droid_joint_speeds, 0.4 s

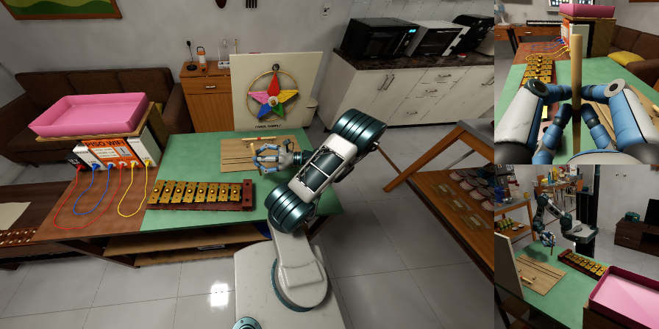R joints -5 63 38 133 -80 41 43, 505 73 179, 30 93 -23, 66 -37 -65, 21, tips 0 -20 157, 20 0 157, 0 20 157, -20 0 157. Torso joints 579. Base. Camera 17 157 727, 64 -5 -77, -8 -100 0

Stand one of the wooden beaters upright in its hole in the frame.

[0.10, 0.25, 0.28, 0.36, 0.02, 0.25, -0.39, 0.96, 0.000, 0.000, 0.000, 0.000, 0.000, 0.000, 0.000, 0.000, 0.000, 0.000, 0.000, 0.000, 0.000, 0.000, 0.000, 0.000]
